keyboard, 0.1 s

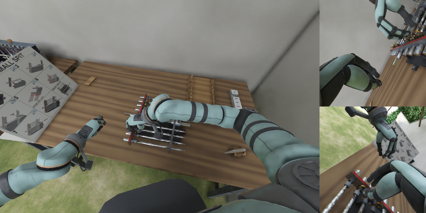R -93 493 265, -10 99 3, -98 -10 16, 16, tips 12 25 105, 18 54 105, 3 54 106. L -235 476 278, 0 78 62, -44 56 -70, 3, tips 13 -31 105, 18 -47 105, 3 -47 105. Base. Camera 614, 2 78 63, 100 -2 0

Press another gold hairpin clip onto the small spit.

R> d2 r2 s1 j3 z3
